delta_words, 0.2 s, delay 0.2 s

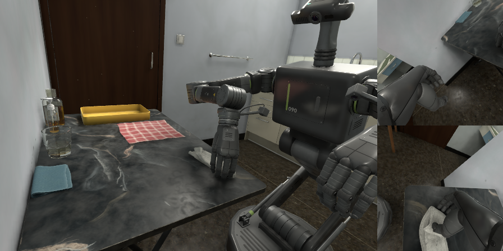R 147 326 558, 3 97 24, -12 25 -96, 38, tips 15 20 124, 21 74 125, 4 73 125, -13 74 121, -28 76 109. L 276 211 289, 0 100 0, 95 0 31, 32, tips 15 -23 124, 21 -70 125, 4 -70 125, -12 -71 122, -28 -73 110. Base. Camera 1103, 3 33 94, 100 -8 0

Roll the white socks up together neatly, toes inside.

R down 8 away 2 tipaway 3 tipright 1 close 8t500504500i500496500m500497500r500495500l500495500 L right 0 open 1t500500500i500500500m500500500r500500500l500500500 B500500500
